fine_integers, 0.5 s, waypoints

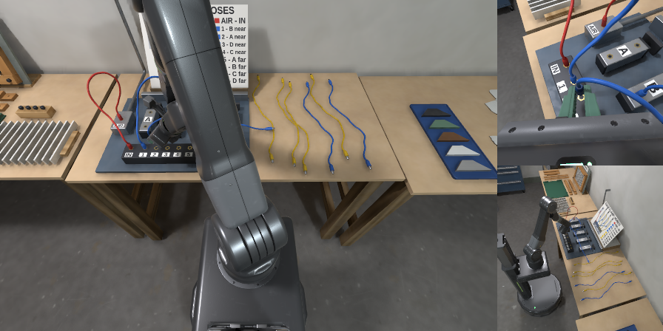R 425 321 929, 25 68 -69, 94 -34 0, 12. Base. Head 0 55. Camera -96 2 1514, 57 0 -82, 0 -100 0
42514,32074,92927,-20711,-14612,-8907,1212,0,0,0,-12,9599

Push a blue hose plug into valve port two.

42592,32246,91455,-20714,-14611,-8880,35,-2,12,0,-7,9596
